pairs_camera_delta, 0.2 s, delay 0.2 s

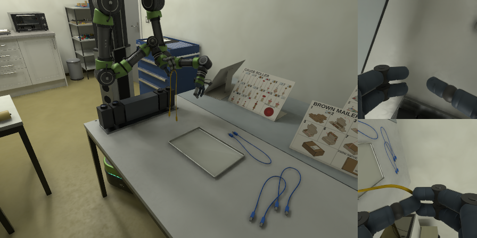R -28 -278 1187, 60 57 -56, 6 -74 -67, 0, tips 0 -5 127, 12 3 129, -12 4 130. L 135 -149 1439, -3 86 52, -47 44 -76, 22, tips 0 20 129, 12 -19 131, -12 -18 131. Base. Camera 1479, 3 -86 -51

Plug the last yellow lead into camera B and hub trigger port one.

R: position x=-6 y=-11 z=+19 rotation rx=-4.6 ry=-6.1 rz=-0.9 thumb thumb_x=+0 thumb_y=+7 thumb_z=-5 index index_x=+0 index_y=-5 index_z=-4 middle middle_x=+0 middle_y=-6 middle_z=-4 | L: position x=+0 y=+0 z=+0 rotation rx=+0.0 ry=+0.2 rz=+0.0 grip=+1 thumb thumb_x=+0 thumb_y=+0 thumb_z=+1 index index_x=+0 index_y=+0 index_z=+0 middle middle_x=+0 middle_y=+0 middle_z=+0 | base forward=+0 left=+0 turn_left=+0.0
